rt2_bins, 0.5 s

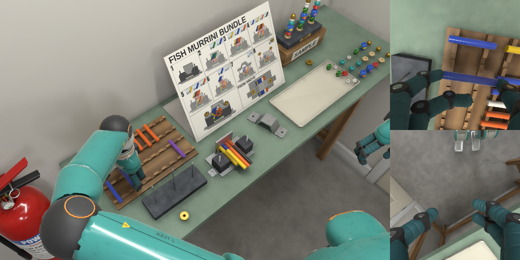R 361 -158 166, 0 0 -100, 0 100 0, 50, tips 0 -34 146, 12 33 147, -12 33 147. L 418 489 66, -1 -1 -100, 77 64 -1, 57, tips 0 69 146, 12 -24 146, -12 15 123. Base. Camera -33 358 933, 57 -6 -82, -11 -99 0

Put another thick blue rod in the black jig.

0 128 128 128 128 128 128 154 128 128 128 128 128 128 128 128 128 178 56 139 130 126 128 171 128 128 128 128 128 128 128 128 128 128 128 128
